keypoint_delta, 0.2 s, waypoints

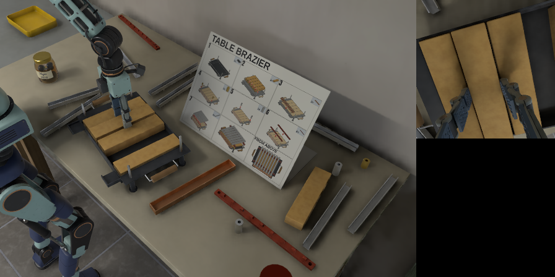R -272 876 932, 0 100 0, 58 0 -81, 53. Base. Camera 963, 0 72 69, 100 -1 0

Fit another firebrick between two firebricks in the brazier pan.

R500501500491500512509500488 B500500500
